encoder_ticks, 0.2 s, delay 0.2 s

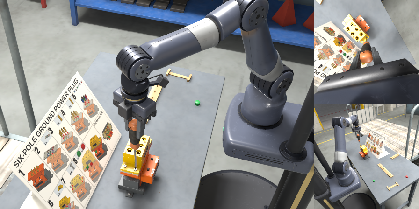R joints -48 38 57 0 86 164, 412 400 1123, 0 0 -100, -91 42 1, 31. Torso joints 541. Base. Camera 187 1100 1893, 17 -72 -68, -96 -27 4
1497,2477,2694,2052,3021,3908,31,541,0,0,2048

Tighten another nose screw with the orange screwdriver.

1497,2470,2692,2053,3026,3682,21,541,0,0,2048
